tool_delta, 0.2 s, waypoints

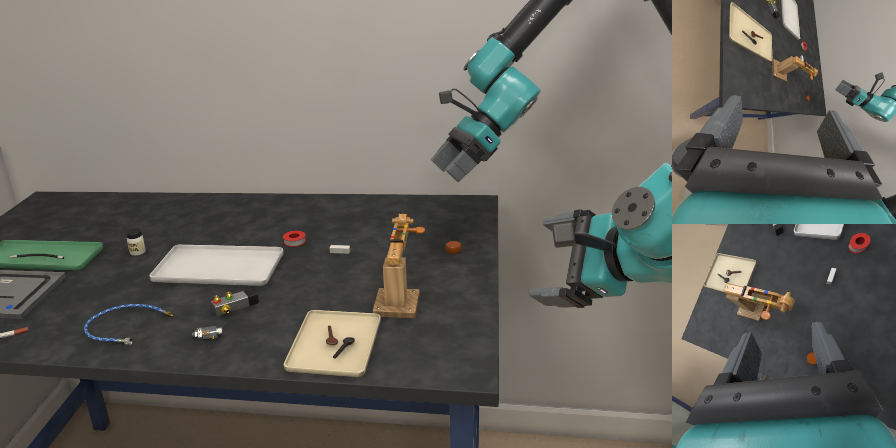R 184 529 1353, -72 65 -23, -26 6 96, 64. L 257 489 871, -62 41 67, 33 -64 70, 94. Camera 741, -3 43 90, 100 8 0

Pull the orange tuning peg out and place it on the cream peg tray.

R503484514493495506499 L500500500
